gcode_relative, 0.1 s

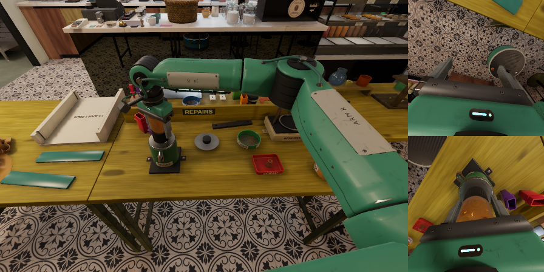R 612 62 161, 0 1 -100, 67 74 0, 69. L 379 570 274, 0 0 -100, 0 -100 0, 110. Base. Head -10 44. Camera 135 -11 577, 71 -13 -70, -17 -99 0

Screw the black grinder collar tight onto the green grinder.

T1 G91 G1 X-0.4 Y0.4 Z-0.2 A0.0 B-0.1 C11.6 S69.0
